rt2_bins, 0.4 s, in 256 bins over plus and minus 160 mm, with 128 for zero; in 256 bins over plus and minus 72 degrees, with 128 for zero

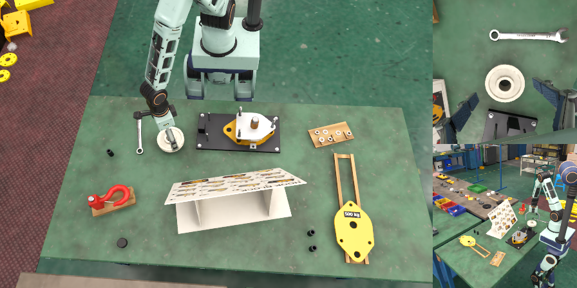R 381 -180 63, 0 1 -100, -88 -47 0, 132. Base. Camera 918 64 1096, -44 -5 -90, -6 100 -2

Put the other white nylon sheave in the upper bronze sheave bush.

0 129 128 122 128 128 128 12 128 128 128
